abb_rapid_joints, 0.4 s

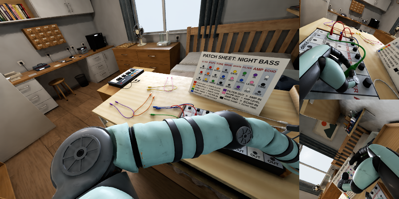R joints 44 92 -22 122 -120 4 -35, 525 -204 1201, 21 95 23, 96 -16 -22, 12, tips 15 22 90, 14 57 91, 5 36 62. L joints 102 0 -131 41 -142 127 -14, 623 127 867, 74 54 -41, 59 -81 0, 2, tips 16 -28 90, 16 -47 91, 6 -38 53. Torso joints 199. Base. Head 53 32. Camera 143 69 1332, 40 68 -61, 79 -60 -15
T_ROB_R: MoveAbsJ [44.1,92.1,-22.1,121.8,-120.3,4.1,-35.3], vmax, fine, tool0;
T_ROB_R: g_MoveTo 12.0;
T_ROB_R: Set_thumb [14.6,22.0,90.2];
T_ROB_R: Set_index [14.4,56.9,91.3];
T_ROB_R: Set_middle [5.4,36.3,61.9];
T_ROB_L: MoveAbsJ [102.3,-0.4,-131.4,40.8,-141.6,126.7,-13.6], vmax, fine, tool0;
T_ROB_L: g_MoveTo 1.7;
T_ROB_L: Set_thumb [16.0,-28.3,90.3];
T_ROB_L: Set_index [15.7,-47.1,91.1];
T_ROB_L: Set_middle [5.6,-38.0,52.6];
Set_torso [198.7];
Set_base [0.0,0.0,0.0];
Set_head [53.4,31.8];

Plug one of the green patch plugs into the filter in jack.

T_ROB_R: MoveAbsJ [44.2,92.0,-22.2,121.7,-120.3,4.1,-35.4], vmax, fine, tool0;
T_ROB_R: g_MoveTo 12.2;
T_ROB_R: Set_thumb [15.1,21.1,90.6];
T_ROB_R: Set_index [15.1,56.8,91.1];
T_ROB_R: Set_middle [5.4,37.1,61.3];
T_ROB_L: MoveAbsJ [102.1,-0.4,-131.4,40.7,-141.6,126.5,-13.5], vmax, fine, tool0;
T_ROB_L: g_MoveTo 0.0;
T_ROB_L: Set_thumb [16.1,-37.3,86.3];
T_ROB_L: Set_index [17.3,-39.0,86.0];
T_ROB_L: Set_middle [5.6,-38.0,52.7];
